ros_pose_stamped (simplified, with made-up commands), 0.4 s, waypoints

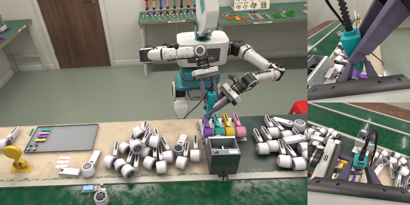R 556 -30 986, 58 16 -80, 24 -97 -1, 45. L 555 -40 919, 21 -81 -55, -97 -26 0, 38. Base. Camera 1540 -282 1752, -79 -3 -61, 0 100 -6
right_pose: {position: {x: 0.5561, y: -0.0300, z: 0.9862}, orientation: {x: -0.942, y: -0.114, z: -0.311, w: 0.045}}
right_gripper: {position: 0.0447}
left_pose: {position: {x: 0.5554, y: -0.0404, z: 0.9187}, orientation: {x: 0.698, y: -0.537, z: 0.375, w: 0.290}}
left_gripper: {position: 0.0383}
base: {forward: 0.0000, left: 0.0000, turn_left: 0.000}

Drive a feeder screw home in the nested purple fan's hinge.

right_pose: {position: {x: 0.5583, y: -0.0303, z: 0.9836}, orientation: {x: -0.941, y: -0.116, z: -0.315, w: 0.045}}
right_gripper: {position: 0.0346}
left_pose: {position: {x: 0.5535, y: -0.0414, z: 0.9151}, orientation: {x: 0.695, y: -0.540, z: 0.375, w: 0.291}}
left_gripper: {position: 0.0285}
